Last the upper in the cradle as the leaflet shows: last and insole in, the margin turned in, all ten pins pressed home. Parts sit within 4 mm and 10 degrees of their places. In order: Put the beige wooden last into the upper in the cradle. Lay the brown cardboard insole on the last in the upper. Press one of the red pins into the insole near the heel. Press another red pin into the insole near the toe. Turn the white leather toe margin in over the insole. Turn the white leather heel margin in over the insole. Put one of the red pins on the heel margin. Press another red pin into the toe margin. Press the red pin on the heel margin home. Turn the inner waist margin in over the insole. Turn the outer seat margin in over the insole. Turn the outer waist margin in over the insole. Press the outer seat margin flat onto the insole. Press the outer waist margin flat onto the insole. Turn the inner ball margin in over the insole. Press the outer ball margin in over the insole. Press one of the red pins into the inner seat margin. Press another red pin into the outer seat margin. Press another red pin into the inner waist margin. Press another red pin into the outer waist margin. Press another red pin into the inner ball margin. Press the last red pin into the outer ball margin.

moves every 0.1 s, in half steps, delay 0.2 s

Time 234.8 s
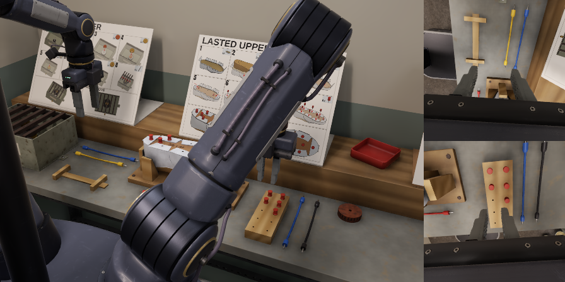C529 R539645457500600500592500460022e539539395 L419621513500600500540500592054e386528451

R502522496
hold
hold
hold
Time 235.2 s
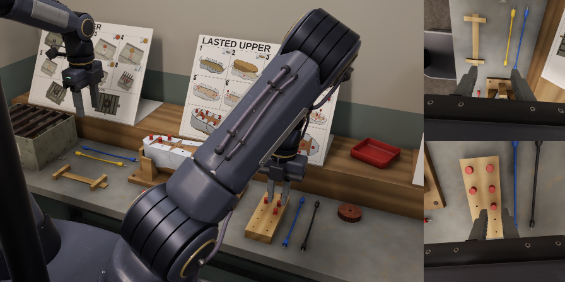C529 R543654455500600500592500460022e541542397 L419621513500600500540500592054e386528451

hold
hold
R497498500
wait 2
R499500498
hold
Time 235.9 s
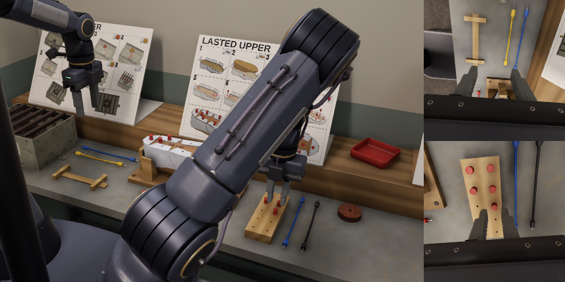C529 R542653455500600500592500460022e540541397 L419621513500600500540500592054e386528451

R500504500
R500510500
R499522498
R499532498
R499532498
